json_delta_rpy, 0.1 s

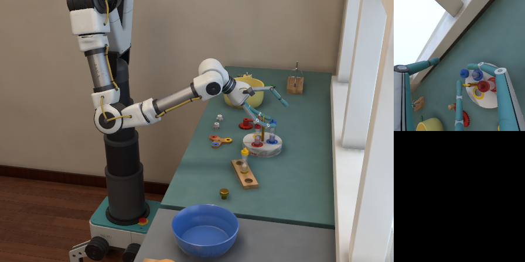R 627 -79 122, 70 33 -64, -58 -27 -77, 67, tips 0 -63 199, 25 14 200, -25 14 199. Base. Camera 813 -1703 927, -24 85 -47, 96 27 -1

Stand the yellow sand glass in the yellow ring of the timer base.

{"arm": {"position": {"x": -6.5, "y": -3.1, "z": 14.3}, "rotation": {"roll": -0.4, "pitch": -0.1, "yaw": -0.5}}}
